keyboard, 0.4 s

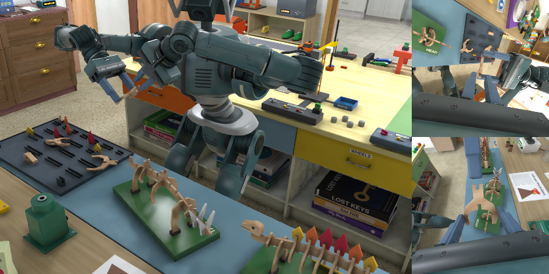R -220 438 1030, 62 65 -44, -50 -10 -86, 70. L -166 386 992, -58 71 41, -58 -71 41, 19. Base. Camera 745, 1 49 87, 100 -3 0

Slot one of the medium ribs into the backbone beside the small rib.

R> x10 L> a13 f15 w9
